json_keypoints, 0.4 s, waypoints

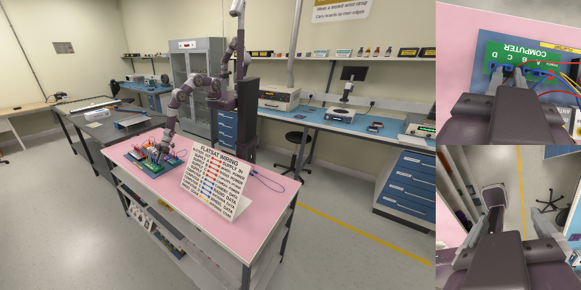R 309 -272 422, 0 0 -100, 0 -100 0, 94. L 155 713 58, 3 56 -83, 100 -5 0, 26. Base. Camera -903 1273 773, 58 -67 -47, -77 -64 -3
{"right": {"points": [309.2, -272.3, 542.0, 309.1, -215.4, 422.0, 309.1, -329.4, 422.1]}, "left": {"points": [152.3, 646.2, 157.6, 178.4, 712.1, 58.1, 132.6, 714.4, 58.2]}, "base": [0.0, 0.0, 0.000]}

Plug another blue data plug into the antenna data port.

{"right": {"points": [309.5, -272.1, 541.9, 309.2, -215.1, 421.9, 309.2, -329.1, 422.0]}, "left": {"points": [150.1, 595.0, 226.4, 175.4, 661.6, 127.1, 129.6, 662.7, 126.8]}, "base": [0.1, -0.1, 0.000]}
